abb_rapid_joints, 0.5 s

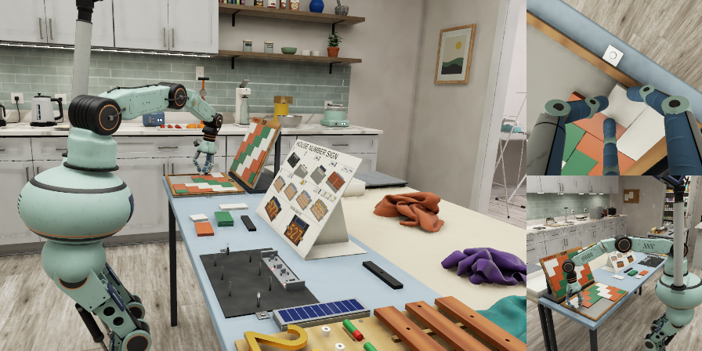R joints -41 70 40 4 72 44, 462 465 838, -18 2 -98, 98 -8 -18, 35, tips 0 -17 143, 28 10 146, -28 8 146. Torso joints 290. Base. Camera -56 -1372 1232, 41 89 -21, 91 -41 3
MoveAbsJ [-40.8,69.6,40.5,3.6,71.8,44.4], vmax, fine, tool0;
g_MoveTo 34.5;
Set_thumb [0.0,-16.9,142.8];
Set_index [28.5,10.0,146.1];
Set_middle [-27.5,8.0,146.2];
Set_torso [290.0];
Set_base [0.0,0.0,0.0];

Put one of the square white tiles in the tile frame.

MoveAbsJ [-40.6,69.8,40.2,3.6,71.8,44.3], vmax, fine, tool0;
g_MoveTo 19.6;
Set_thumb [0.0,-18.8,143.2];
Set_index [13.5,5.5,141.1];
Set_middle [-13.0,5.5,141.2];
Set_base [0.0,-0.1,0.0];
